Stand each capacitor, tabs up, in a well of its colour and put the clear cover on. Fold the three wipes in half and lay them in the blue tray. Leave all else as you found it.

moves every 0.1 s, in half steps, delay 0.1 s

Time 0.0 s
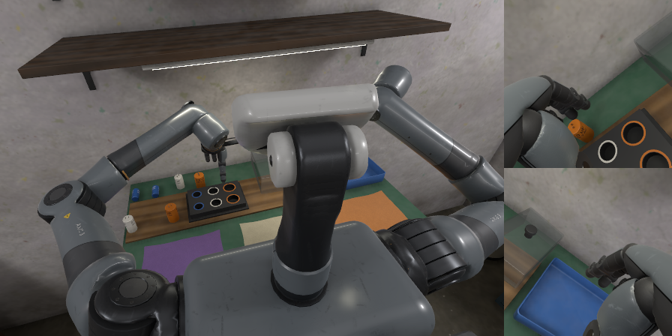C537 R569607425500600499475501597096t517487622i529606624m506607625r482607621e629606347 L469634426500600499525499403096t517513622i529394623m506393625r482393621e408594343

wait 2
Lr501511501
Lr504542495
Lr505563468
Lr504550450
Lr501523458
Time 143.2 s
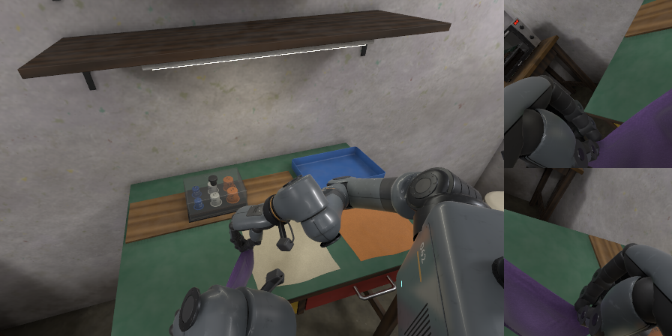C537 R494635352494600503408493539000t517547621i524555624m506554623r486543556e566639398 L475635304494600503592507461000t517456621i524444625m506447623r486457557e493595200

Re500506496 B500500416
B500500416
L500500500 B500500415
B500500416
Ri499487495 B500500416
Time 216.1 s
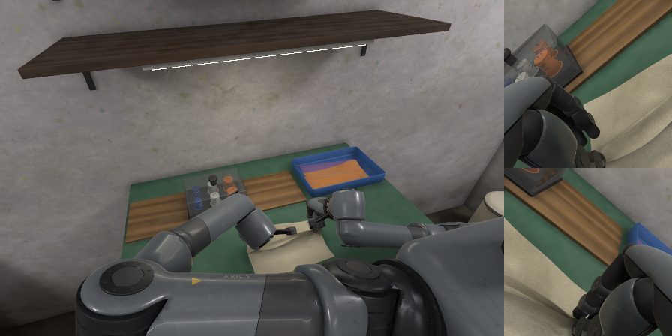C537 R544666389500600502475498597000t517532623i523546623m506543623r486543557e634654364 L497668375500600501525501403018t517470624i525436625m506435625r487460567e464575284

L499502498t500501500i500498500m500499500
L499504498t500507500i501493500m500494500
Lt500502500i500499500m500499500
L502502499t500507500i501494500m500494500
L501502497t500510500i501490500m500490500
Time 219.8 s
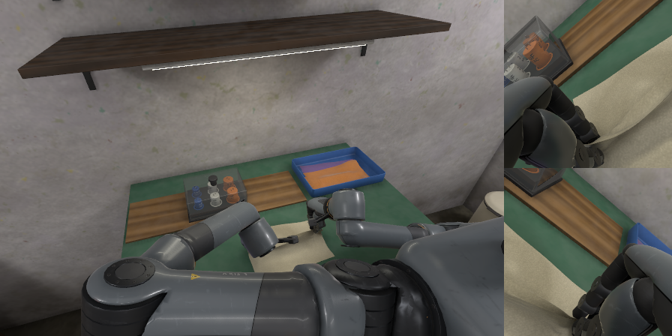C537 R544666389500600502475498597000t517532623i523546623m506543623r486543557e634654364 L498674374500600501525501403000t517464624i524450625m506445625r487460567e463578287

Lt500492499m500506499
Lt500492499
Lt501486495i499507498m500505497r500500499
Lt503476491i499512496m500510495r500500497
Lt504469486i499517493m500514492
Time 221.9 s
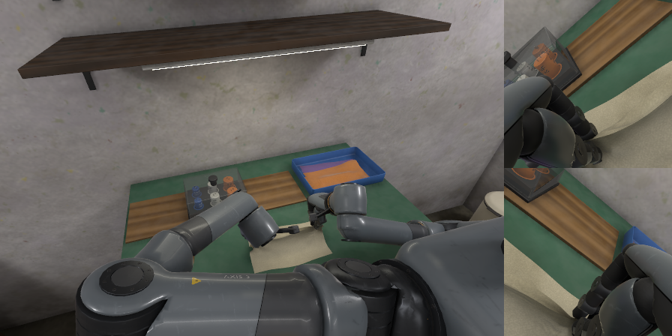C537 R544661390500600502475498597000t517532623i523546623m506543623r486543557e632653365 L498665376500600502525502403000t516461625i524449625m506450625r486457557e464575284

R510452511503500501500e502466539 L509440513
R512442516e496470533 L512436516502500499500
R516440519502500499500e493478521 L514436520503500501500
R519442520504500500500e496478520 L519438520503500501500
R526452525e513474527 L526448525503500501500
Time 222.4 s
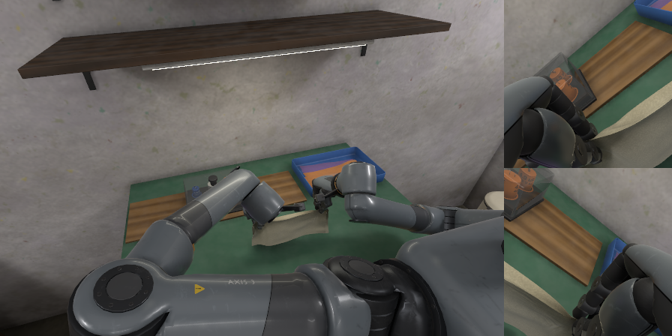C537 R547646394499600504475496597000t517532623i523546623m506543623r486543557e631647372 L501648380499600504525504403000t516461625i524449625m506451625r486457557e465572281

R536460531503500501500e528474529 L534458532503500501500
R544470539e538482519 L544472539
R551478544502500499500 L551478544503500501500
R554486545502500499500 L554482545e497506580
R554488545503500501500 L554484545e502504581
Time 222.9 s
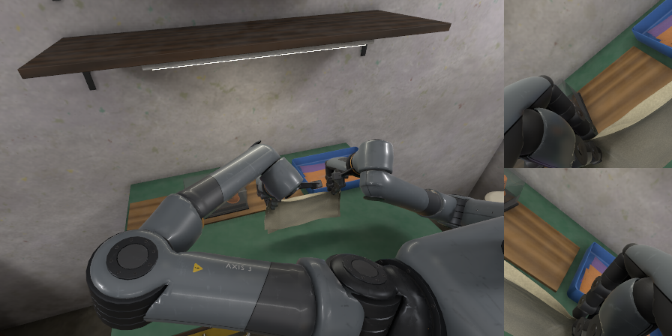C537 R558637404499600506475494597000t517532623i523546623m506543623r486543557e639642378 L512639390499600506525506403000t516461625i524449625m506451625r486457557e463574293

R554486545 L554484545503500501500e507510581
R554486545 L555486544
R553486548502500499500 L554486545503500501500
R553486548504500500500 L553486548
R551488548 L552490550504500500500
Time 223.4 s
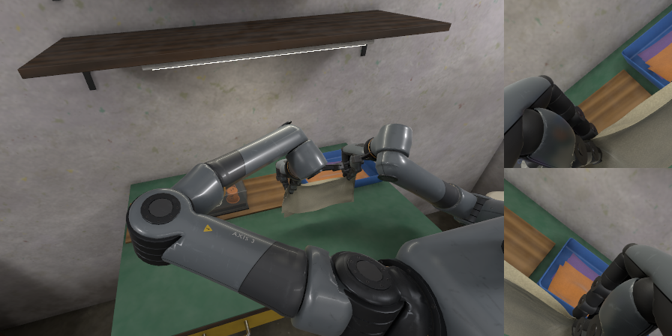C537 R574633418498600508475492596000t517532623i523546623m506543623r486543557e654641377 L528635404498600507525508404000t516461625i524449625m506451625r486457557e467577320

R547492550503500501500 L548492552
R544494556 L544494556
R541498560503500501500 L540496558503500501500
R539500561504500500500 L538500559504500500500
R539500561504502500500 L539500561504500500500
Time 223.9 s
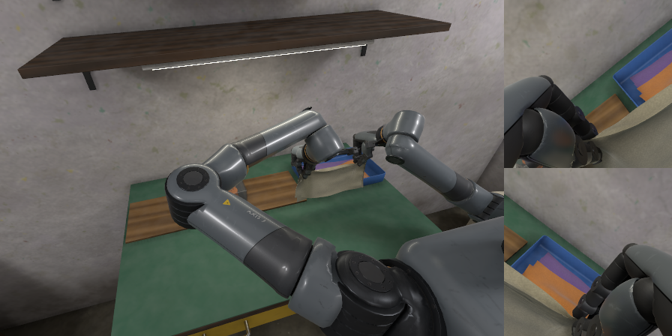C537 R585632432497599510475490596000t517532623i523546623m506543623r486543557e661639376 L539634418497600509525510404000t516461625i524449625m506451625r486457557e473579334

R536498560e525486501 L539498561505500502500
R537498562504500500500 L539498561
R537500562505500502500 L536500560504502500500
R537500562 L536500560504502500500
R535500561503500501500 L535500561504500500500
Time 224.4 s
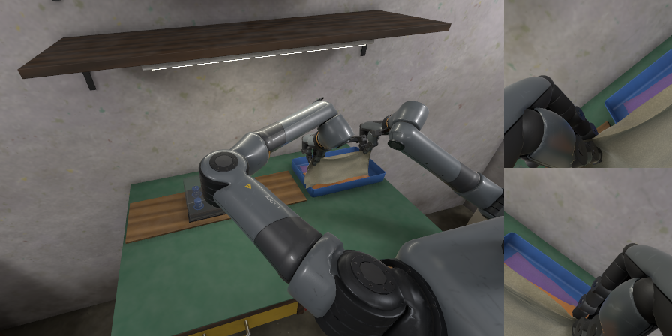C537 R596632449497599513475487596000t517532623i523546623m506543623r486543557e666636376 L549634435497599513525513404000t516461625i524449625m506451625r486457557e485581348

R531500563504500500500 L533500562504500500500
R523502564505500502500 L525502564504500500500
R514504564 L515504566504500500500
R503508565504500500500 L504508567505500502500
R496510569504500500500 L496510569
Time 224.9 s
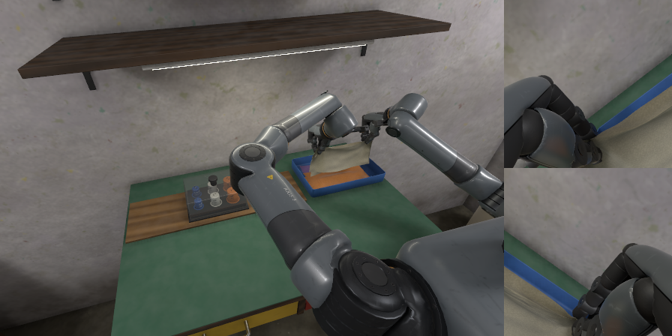C537 R602633466496599515475484596000t517532623i523546623m506543623r486543557e666633378 L556635453496599515525516404000t516461625i524449625m506451625r486457557e498584358

R493508566 L493510566504500500500
R493508562503500501500 L491508563
R492508555505500502500 L491508558504500500500
R492508551 L493506553
R492508546 L494506546504500500500
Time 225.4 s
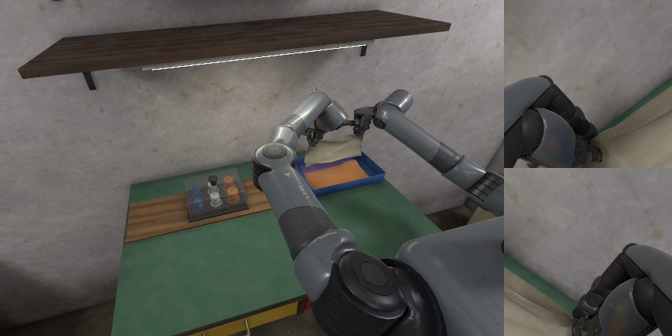C537 R600636483495598518475481595000t517532623i523546623m506543623r486543557e659628384 L554638470495598518525518405000t516461625i524449625m506451625r486457557e510588364

R494506541503500501500 L494506541
R495504536 L494506537
R495504529503500501500 L495504529503500501500
R495504522 L496502524
R498502519 L499502521
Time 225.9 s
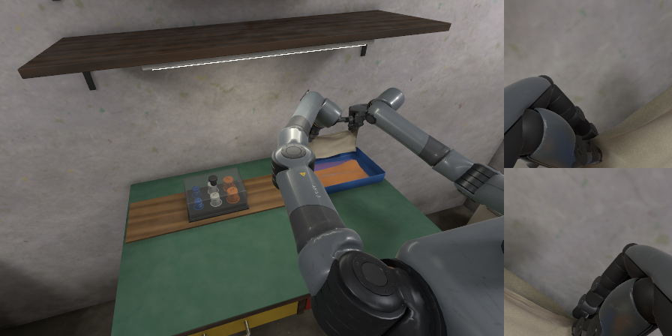C537 R599637494495598519475480595000t517532623i523546623m506543623r486543557e652624388 L552639480495598519525520405000t516461625i524449625m506451625r486457557e520590367

R498502514 L498502514
R497500508 L497500508503500501500
R499500503
R500500500 L500500500
L500500500
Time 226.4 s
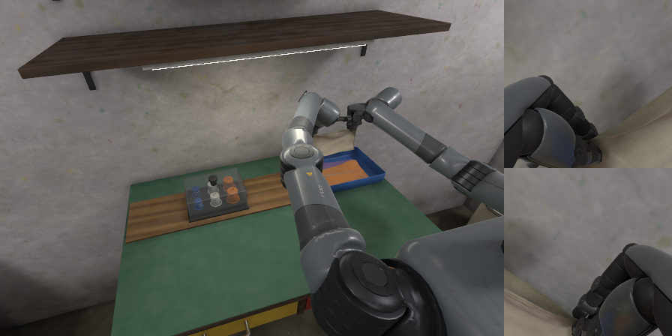C537 R599638496495598520475480595000t517532623i523546623m506543623r486543557e649622389 L552640483495598520525521405000t516461625i524449625m506451625r486457557e525591368

hold
hold
hold
hold
hold
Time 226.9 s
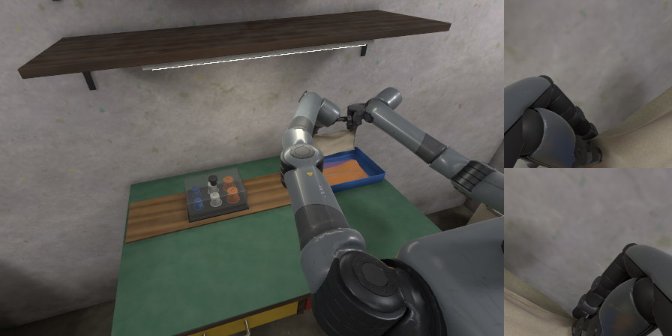C537 R599638496495598520475480595000t517532623i523546623m506543623r486543557e649622389 L552640483495598520525521405000t516461625i524449625m506451625r486457557e525591368

hold
hold
R498504501 L500502500
R499508503 L499508503
R498516505 L498516505
R497524508 L498522505502500499500
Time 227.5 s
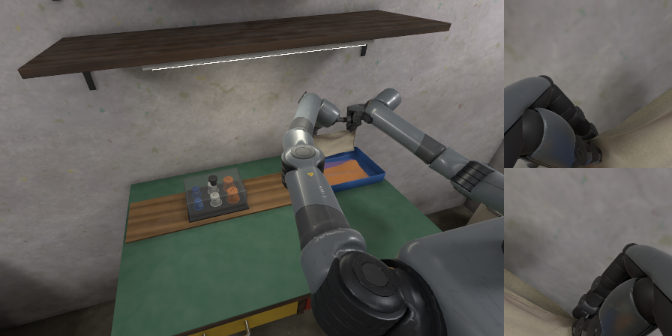C537 R598640497495598520475480595000t517532623i523546623m506543623r486543557e649622389 L552641483495598520524521405000t516461625i524449625m506451625r486457557e527592368

R498534510 L498530505
R498536505 L497534504
R505532487 L503530487
R509524469 L509522469497500499500
R511520459497500499500 L511520459
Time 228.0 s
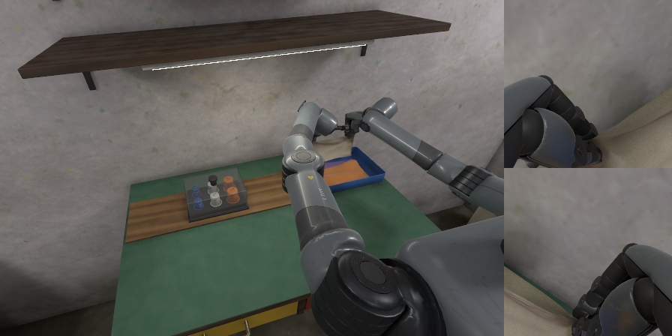C537 R599648495495598520475480595000t517532623i523546623m506543623r486543557e651627386 L552649481495598520525521405000t516461625i524449625m506451625r486457557e523595367

R510520457e535524480 L510522457496500500500
R512526461 L509526460
R510532462 L509530464
R510532462 L509532464
R508530462 L509530464
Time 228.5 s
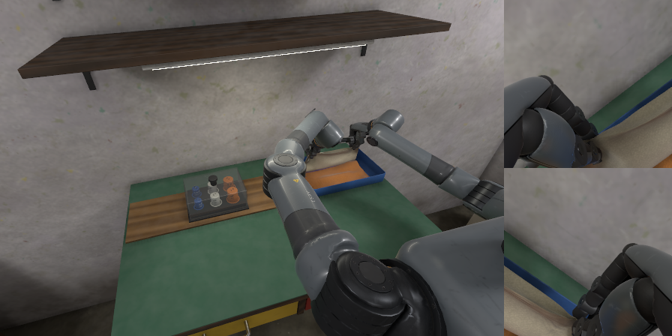C537 R601655485495598519475481595000t517532623i523546623m506543623r486543557e658633381 L555656472495598519525519405000t516461625i524449625m506451625r486457557e515595366

R509530464 L509528464
R511530463500500500500 L509528464500500500500
R510528466 L508526467503500501500
R509526469 L507526470503500501500
R508524471500500500500 L506524472503500501500
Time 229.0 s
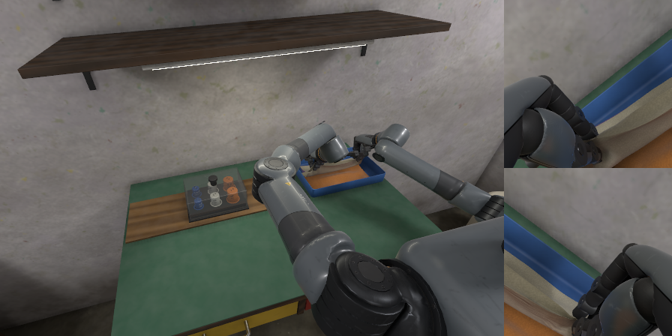C537 R604663476495598519475480595000t517532623i523546623m506543623r486543557e664640373 L557664462495598520524521405000t516461625i524449625m506451625r486457557e509597364

R507522474503500501500 L505520475503500501500
R505518478 L507518479503500501500
R504516480500500500500 L505514482
R505514484 L504512485502500499500
R503510487 L501510488503500501500
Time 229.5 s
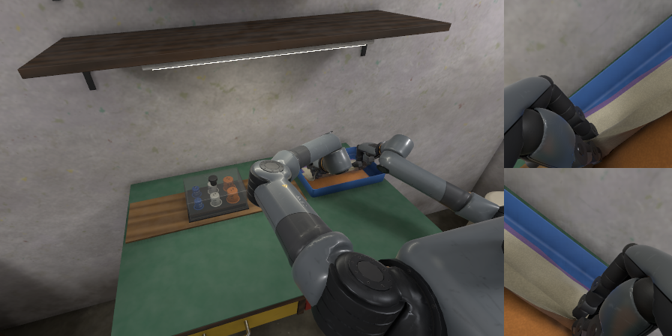C537 R606668469495598520475479595000t517532623i523546623m506543623r486543557e668645367 L559668456494597522525523406000t516461625i524449625m506451625r486457557e507598363

R502506490 L502508490
R501504493 L502504495
R501502497 L501502497
hold
hold
hold
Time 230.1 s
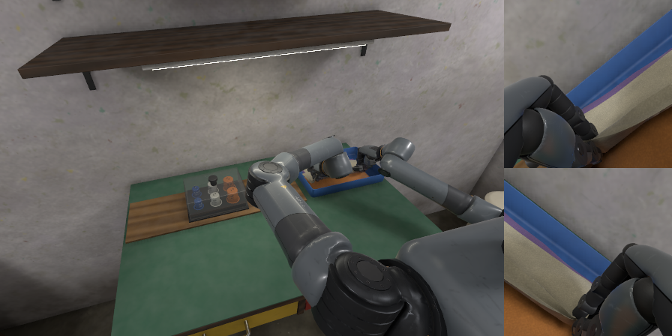C537 R606670468495598520475479595000t517532623i523546623m506543623r486543557e669646365 L559670455494597523524524406000t516461625i524449625m506451625r486457557e506598362

R502500499t503522493i499491496m500494496 L501500497t504473488i499513494m500510493
R501500497t502516496i500499499m500501498r500498504 L502498495t502482493i499508496m500506496r500501504
R500498496t500503500i501512501m500515501r500497507 L502498495t501499498i500496500m500494499r500501505
R500496496t500505501i501509501m500511502r500499505 L502496495t501499499i500499499m500497500r500503507
R503496496t500497501i501516500m500516502r500500506 L502494495t501505499i501493499m500491500r500501507
R503494496t500498501i501508500m500506501r500500504 L502490495t500504500i500496499m500495501
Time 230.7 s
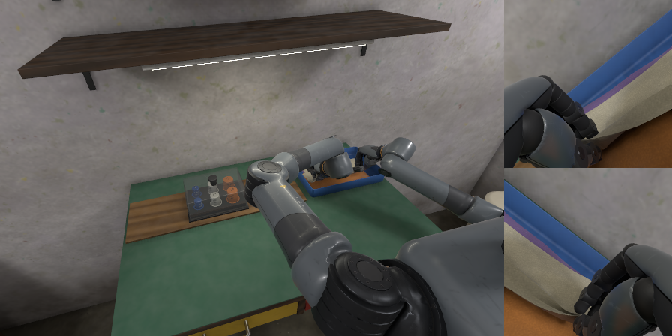C537 R606669467495598520475479595005t517536624i524557624m506558624r487541563e670646365 L560669453494597523524524406000t517461623i524445624m506445624r487460564e505598362

R502488495t500493500i501508500m500507500 L501486493t500509500i501491500m500492501
R501480493t500498500i500501500m500501500 L501482488t500504500i500496500m500497500
R501474488t500493500i501506500m500506500 L502478486t500508500i501493500m500493500
R504472485t500498500i500502500m500502500 L503472483t500503501i500498501m500497500e483492493
R505468479t500493500i501506500m500507500 L500466478497500499500t500507500i501493500m500493500e478488491
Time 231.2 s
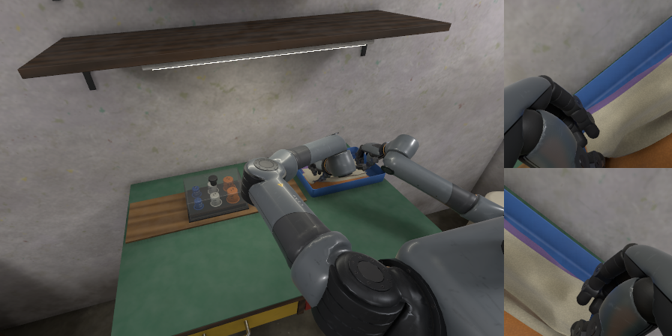C537 R607664464495598520475479595021t517528624i525566624m506566625r487540566e671645365 L560664450494597523524524406019t517471624i525436624m506436625r487459567e503595361

R505464475t500498500i500501500m500502500e519490497 L498464474t500502500i500498500m500497500
R506458468497500499500t500493500i501506500m500506500 L498458470497500499500t500507500i501493500m500493500
R508456462t500498500i500502500m500501500 L497454463496500500500t500502500i500498500m500498500
R509456455497500499500t500493500i501507500m500506500 L497456457496500500500t500507500i501493500m500494500
R507458447t500498500i500501500m500501500 L497456450495500498500t500502500i500499500m500499500
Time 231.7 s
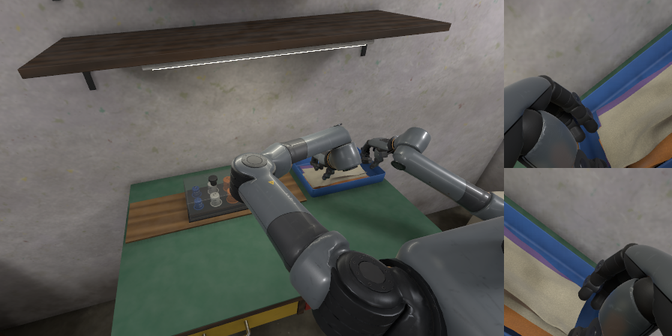C537 R609653455495598519475481595033t517522624i526572624m506571625r487540566e677643363 L560653441495598521524521405032t517477624i526429624m506429625r487459567e496588358

R507462443496500497500t500493500i501506500m500506500 L497462444495500498500t500507500i501494500m500494500
R506466441495500498500t500498500i500501500m500502500 L498464441495500498500t500502500i500498500m500498500
R505468442t500494500i501506500m500507500 L497468444493500499500t500507500i501493500m500493500
R505470446496500500500t500499500i500501500m500502500 L496472446t500502500i500498500m500498500
R506476453t500494500i501506500m500506500 L497476453496500500500t500507500i501494500m500494500
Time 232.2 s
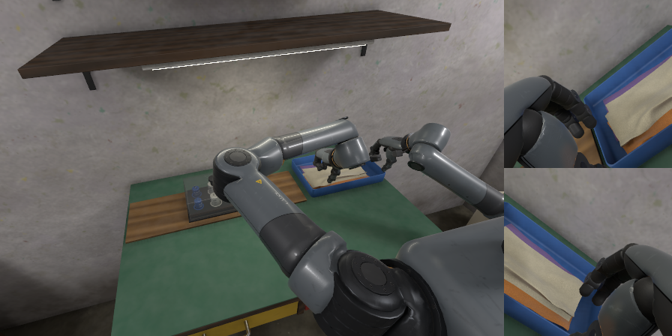C537 R610644441496599516475483595045t516516624i526577625m506578625r487540566e681643359 L559644427496599516525517405045t517484624i526422625m506422625r487459567e490583353

R504480458496498497500t500498500i500502500m500501500 L498478461t500502500i500499500m500499500
R504482467t500493500i501507500m500506500 L498482470496500500500t500507500i501494500m500494500
R504484476497500499500t500498500i500502500m500501500 L498486474t500502500i500498500m500498500
R501490484t500494500i501506500m500506500 L500490482t500506500i501493500m500493500
R499494489t500493500i501507500m500507500 L499494489t500507500i501493500m500493500
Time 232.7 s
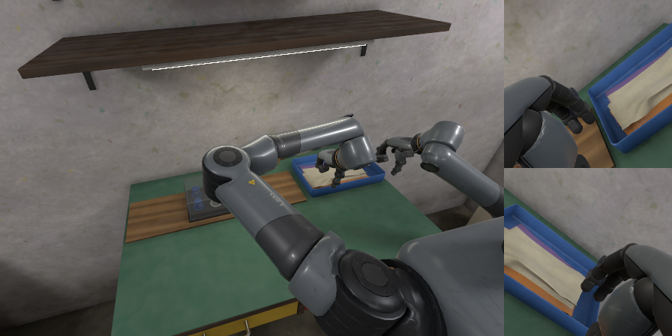C537 R612639431496599514475486596057t516510624i527584625m506583625r487540566e683642357 L558639417496599514525514404057t516490624i527416625m506416625r487459567e486579349

hold
hold
R500500500 L500500500
Lm500499500
hold
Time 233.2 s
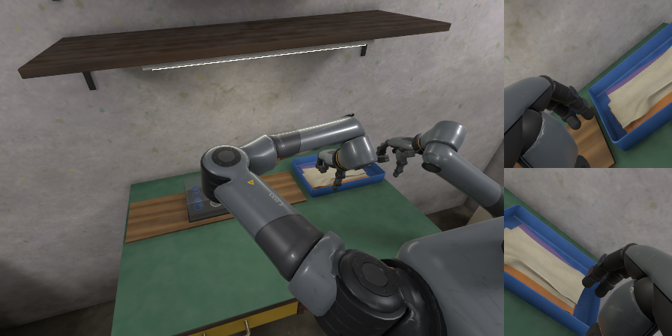C537 R611638431496599514475486596069t516504624i528590625m506590625r487540566e683642357 L558638417496599514525514404069t516496624i527411625m506410625r487459567e486579349

hold
hold
hold
hold
hold
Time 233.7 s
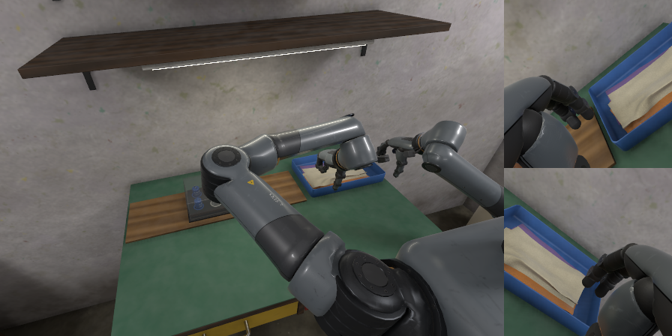C537 R611638431496599514475486596069t516504624i528590625m506590625r487540566e683642357 L558638417496599514525514404070t516496624i527411625m506410625r487459567e486579349

done
